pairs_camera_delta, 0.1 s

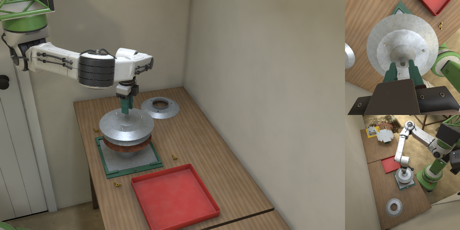R -187 -29 1407, -6 81 58, -33 53 -78, 30. Base. Camera 1044, 6 -81 -58

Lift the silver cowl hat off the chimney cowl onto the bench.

position x=-1 y=+2 z=+2 | base forward=+0 left=+0 turn_left=+0.0
